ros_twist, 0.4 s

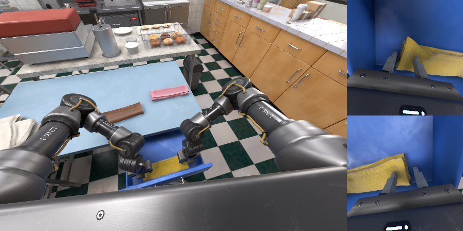R 294 -96 725, -4 6 -100, 16 -98 -7, 44. L 254 135 726, -2 -7 -100, 17 -98 6, 43. Base. Head -6 54. Camera 123 -7 1423, 58 -6 -81, -10 -100 0

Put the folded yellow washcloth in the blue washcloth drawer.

right_twist: {linear: {x: 0.002, y: -0.015, z: 0.001}, angular: {x: -0.02, y: 0.00, z: 0.00}}
right_gripper: {position: 0.050}
left_twist: {linear: {x: -0.002, y: 0.015, z: 0.001}, angular: {x: 0.03, y: 0.01, z: 0.00}}
left_gripper: {position: 0.050}
cmd_vel: {linear: {x: 0.000, y: 0.000}, angular: {z: 0.000}}
head: {pan: 0.00, tilt: 0.00}
